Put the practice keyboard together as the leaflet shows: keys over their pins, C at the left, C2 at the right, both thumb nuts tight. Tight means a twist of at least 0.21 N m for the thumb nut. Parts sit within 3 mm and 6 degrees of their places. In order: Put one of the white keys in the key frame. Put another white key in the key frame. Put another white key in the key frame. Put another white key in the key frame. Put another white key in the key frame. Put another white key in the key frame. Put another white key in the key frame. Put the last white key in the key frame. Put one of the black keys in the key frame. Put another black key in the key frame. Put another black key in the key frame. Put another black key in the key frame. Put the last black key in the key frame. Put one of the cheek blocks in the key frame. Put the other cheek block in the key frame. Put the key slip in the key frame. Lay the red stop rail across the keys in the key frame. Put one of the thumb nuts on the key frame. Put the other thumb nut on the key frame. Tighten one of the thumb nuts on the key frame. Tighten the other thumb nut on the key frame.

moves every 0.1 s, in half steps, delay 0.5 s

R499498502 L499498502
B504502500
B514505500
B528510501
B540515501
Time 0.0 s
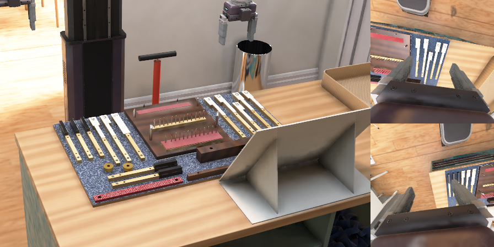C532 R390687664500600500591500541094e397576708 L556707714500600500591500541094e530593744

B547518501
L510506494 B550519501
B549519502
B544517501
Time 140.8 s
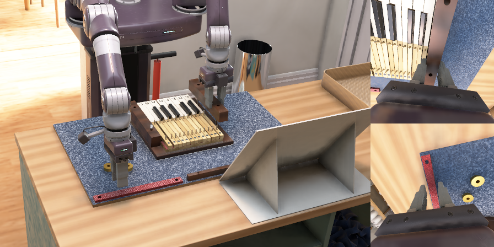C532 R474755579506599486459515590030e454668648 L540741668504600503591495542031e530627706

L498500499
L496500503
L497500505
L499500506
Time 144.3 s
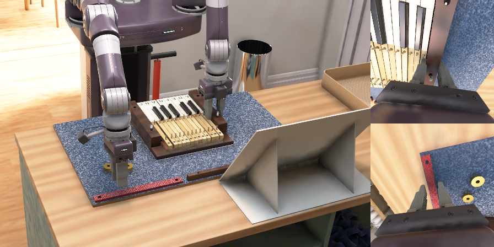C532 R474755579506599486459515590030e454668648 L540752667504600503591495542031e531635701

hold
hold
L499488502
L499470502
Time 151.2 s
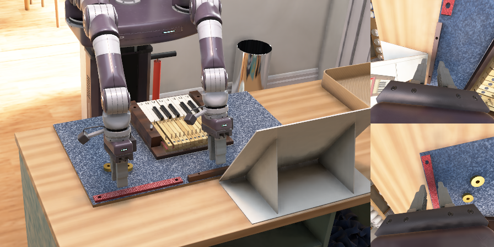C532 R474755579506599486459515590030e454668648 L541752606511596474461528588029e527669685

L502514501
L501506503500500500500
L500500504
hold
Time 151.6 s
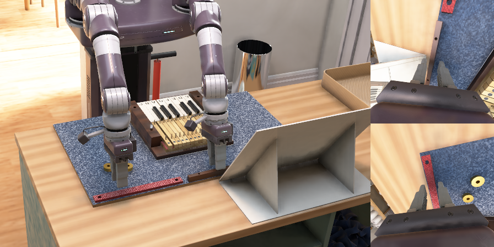C532 R474755579506599486459515590030e454668648 L541758606511597476459526587029e527677685

hold
hold
L502496505500500500471
hold
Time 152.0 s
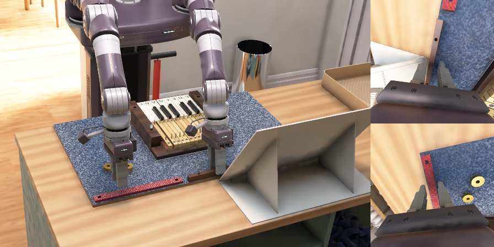C532 R474755579506599486459515590030e454668648 L541760605510597476459526588029e527682685

L500498504
hold
hold
hold
hold
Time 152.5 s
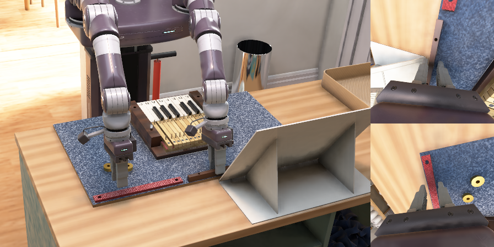C532 R474755579506599486459515590030e454668648 L541759605510597476459526587011e527682685

L498478512
L494456519
L488428530
L483412543
L473416561
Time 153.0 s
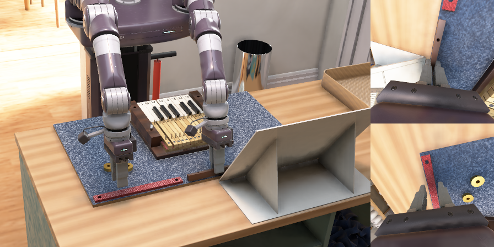C532 R474755579506599486459515590030e454668648 L541760605510597476459526588011e527682685

L464436578504500502500
L458464593508500502500
L454486600510500503500
L450496603511500504500
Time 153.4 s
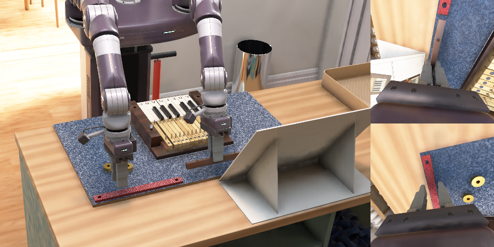C532 R474755579506599486459515590030e454668648 L538744612511596475459527587011e526660687

L450498603513500505500
L450500603515500506500
L452500604514500508500
L449498604514500508500
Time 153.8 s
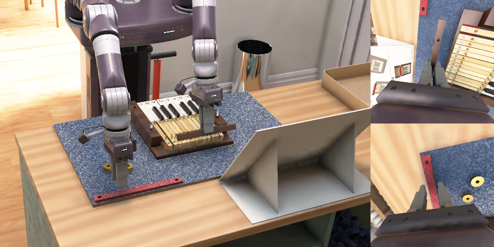C532 R474755579506599486459515590030e454668648 L528738632509597479459523588011e521639697

L449498604515500506500
L449500604513500505500
L450500603513502505500
L450500603511502506500
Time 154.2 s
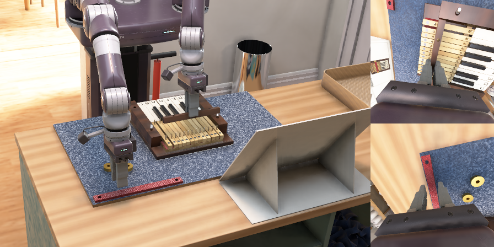C532 R474755579506599486459515590030e454668648 L519738651506599486458515590011e517629705

L451502601511500506500
L456516592
L465530576
L480540544
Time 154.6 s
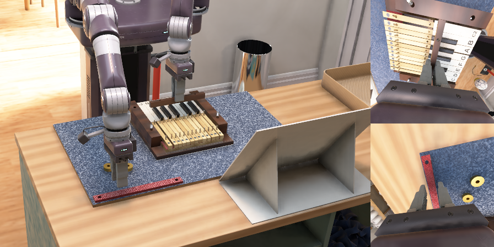C532 R474755579506599486459515590030e454668648 L508738673502600495459506591011e512623714

L494540515502500501500
L498526504
hold
hold
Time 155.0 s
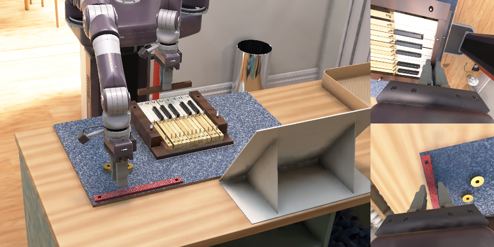C532 R474755579506599486459515590030e454669648 L499742692500600499459501591011e506621719

hold
hold
hold
hold
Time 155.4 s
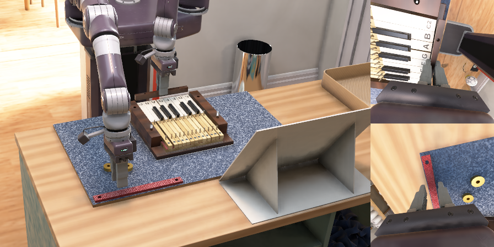C532 R474755578506599486459515590030e454669648 L498748693500600500459500591011e504625716

hold
hold
L502498501
L500498500
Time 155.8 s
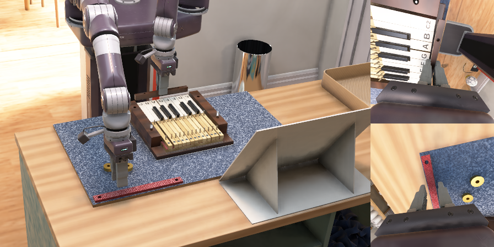C532 R474755579506599486459515590030e454668648 L498748694500600500459500591011e504625717

L498502499
L500506500
L502508501
L501508503
L501510503
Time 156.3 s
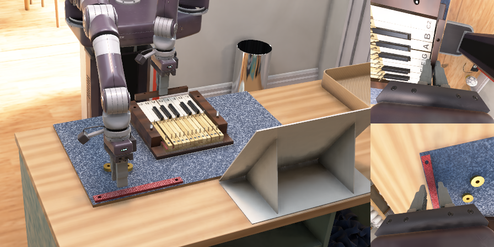C532 R474755579506599486459515590030e454668648 L498748693500600500458500591011e504625716

L501510503
L501510503
L499510502
L499510502
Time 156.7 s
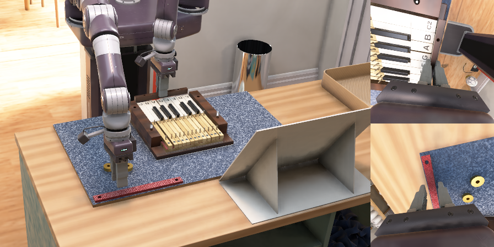C532 R474755579506599486459515590030e454668648 L498750693500600500459500591011e504627715

L501510503
L501508503
L501504503
hold
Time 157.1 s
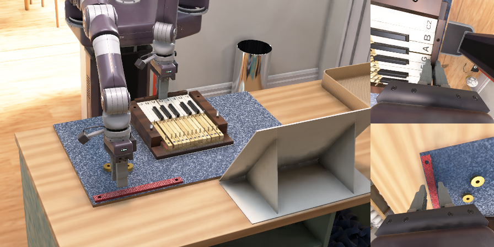C532 R474755579506599486459515590030e454668648 L498752693500600500459500591011e504629714

L501500503
hold
R501498503
R503508499
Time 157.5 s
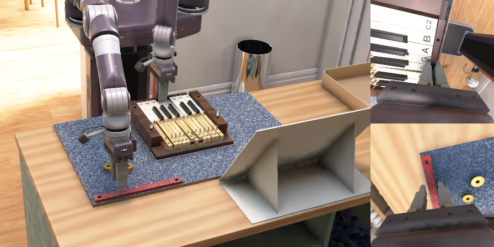C532 R474755579506599486459515590030e454668648 L498754693500600500459500591011e503630713

R505520496
R505526496
R503526499
R502520501
R502514501
hold
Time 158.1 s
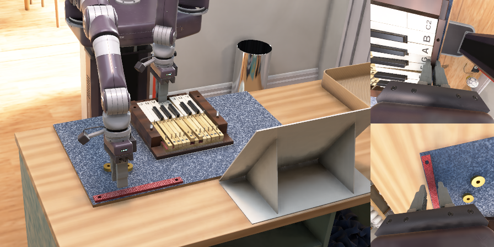C532 R474756578506599486459515590030e454672647 L498754693500600500459500591011e503630713

R501500503
R500498504500500500469 L501498503499500502510
L501498503499500502507
hold
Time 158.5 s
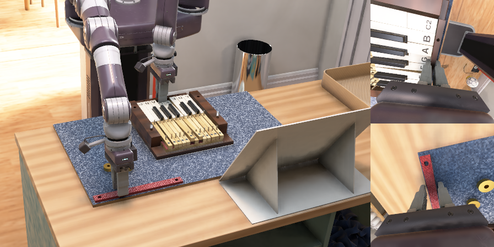C532 R475762577506599486459515590030e454679647 L498754693500600500459500591011e503630713

R501498503
hold
hold
R499480506 L501482503
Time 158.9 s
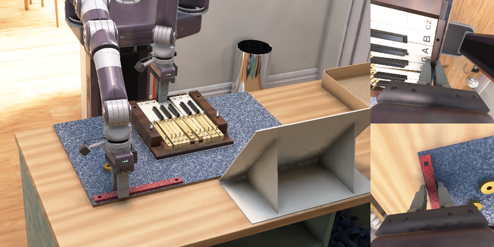C532 R475762577506599486459515590021e454679647 L498754693499600500458500591021e504630713

R496458511 L504462502
R495430518 L512440502
R495414525 L527428506500502500500
R501410539 L558442507501512498500
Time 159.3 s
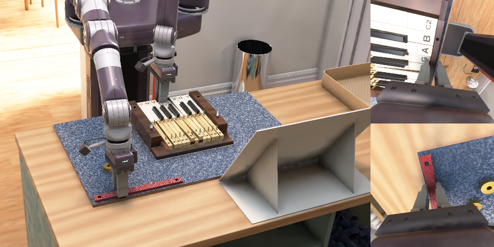C532 R475762577506599486459515590021e454680647 L498754693499600500459500591018e504630713

R513420555 L585466508501528498500
R528448573 L595482509500546500500
R539476586 L593488510501558498500
R545492591 L585490508501562498500
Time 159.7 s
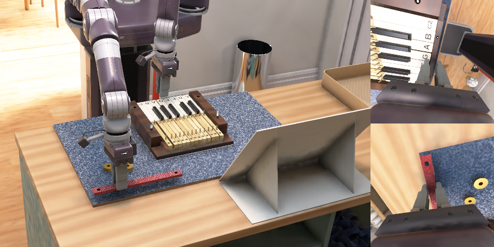C532 R474750580507599485459516590021e453662649 L500743693499600499459500591018e507621720

R546498594 L578490509501564498500
R546500594e531456540 L574490507499566497500e522498505
R546498594e519478520 L571492507499566497503e537498507
R546498594e530468542 L571492507499564497500e521500503
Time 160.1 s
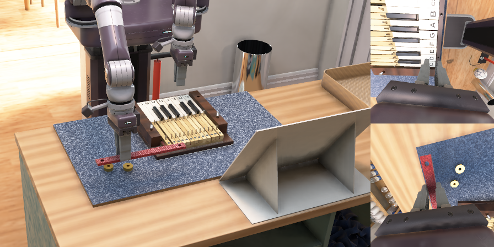C532 R479739594506599485460516590021e456642657 L519738695499600500489500599018e519617723

R546500594e518482526 L571492507501564498500e537500507
R547498592e532476545 L576490508501566498500e521500503
R547500592500500500500 L580492508499566497500
R545502589 L589490508498562499500
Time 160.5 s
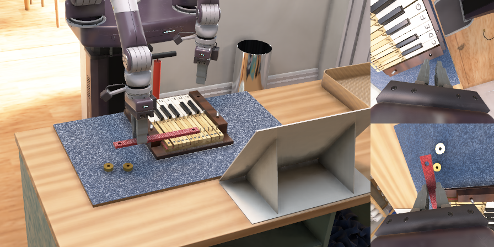C532 R487739612506599486460516590021e462633666 L533736696499600500531500595019e528615725

R540506581 L596488508501554498500
R526516556 L596488508501536498500
R514524528 L589490508501516498500
R504518509 L568492505
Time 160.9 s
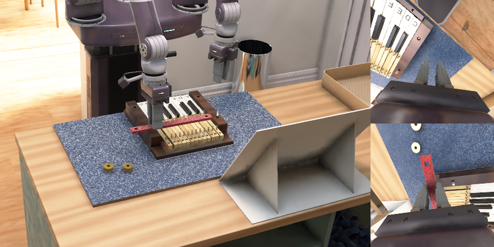C532 R497739631506599485459516590021e469627677 L549734697499600500572500569021e536616727

L545494505
R496498503 L521496503
L505496503499500497500
hold
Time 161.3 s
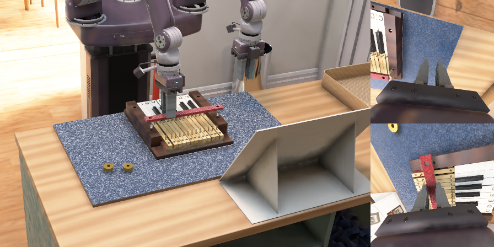C532 R505741645506599485460516590021e474628682 L569732698499600500591501542021e547617729

hold
hold
hold
R497500501 L498500499
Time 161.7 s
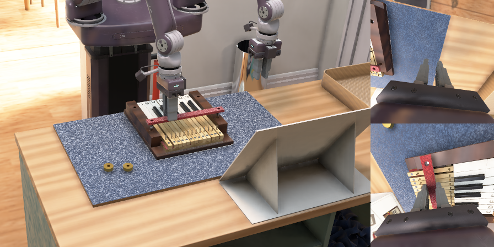C532 R505743646506599486459515590021e474628682 L578731699499600500591500541021e550618730

R496500500 L496500500
L496498500
hold
hold
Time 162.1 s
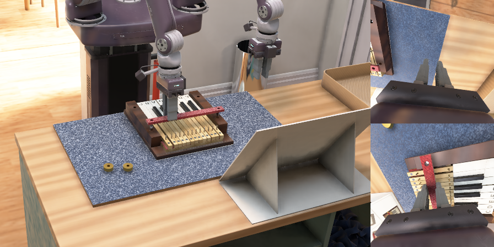C532 R505743646506599486459515590021e474628682 L578731699500600500591500541021e549618730

hold
hold
hold
hold
